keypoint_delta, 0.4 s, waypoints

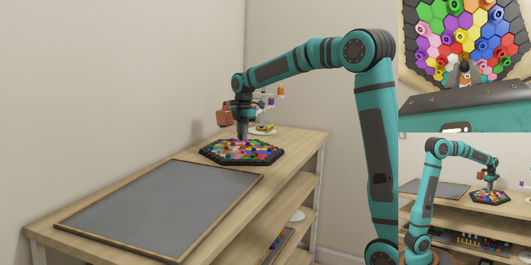R 180 438 1550, 0 100 0, 56 0 -83, 21. Camera 511, 0 26 97, 100 0 0

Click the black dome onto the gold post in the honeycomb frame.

R500507501511501482488501517
